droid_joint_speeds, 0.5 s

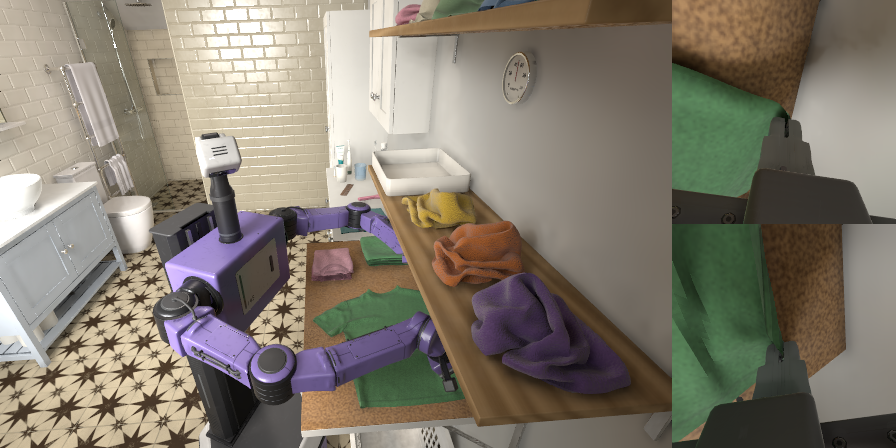R joints 86 15 95 59 -93 -62 -50, 739 -21 901, 58 28 -77, 69 34 64, 2. L joints 82 48 98 94 15 94 -44, 671 289 913, 63 30 -72, 65 31 69, 2. Torso joints 663. Base. Camera 667 -671 1647, -35 81 -47, 93 38 -3

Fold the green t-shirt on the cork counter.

[0.05, 0.12, -0.01, 0.20, 0.02, -0.07, 0.11, 1.00, 0.08, 0.14, -0.09, 0.48, -0.48, 0.25, 0.18, 1.00, -0.001, 0.000, 0.000, 0.000]
